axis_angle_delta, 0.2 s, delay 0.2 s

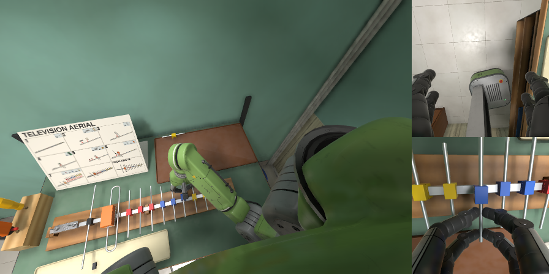R 337 -30 88, 3 14 -99, 20 97 14, 1, tips 19 -7 147, 18 10 146, -18 9 146, -18 -8 146. L 18 541 134, 0 0 -100, 96 -28 0, 126, tips 18 74 147, 18 -74 147, -18 -74 147, -18 74 147. Base. Head -25 55. Camera 94 -29 765, 52 -24 -82, -42 -91 0

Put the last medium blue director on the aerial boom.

right position: -0.4 0.2 -0.7; rotation: 0.08 0.27 0.96 1.4; gripper: 0.0; thumb: 0.0 1.2 -0.5; index: 0.0 -1.7 -0.8; middle: 0.0 -1.7 -0.8; ring: 0.0 1.5 -0.8
left position: 0.1 0.0 0.0
base: 0.0 0.0 0.0
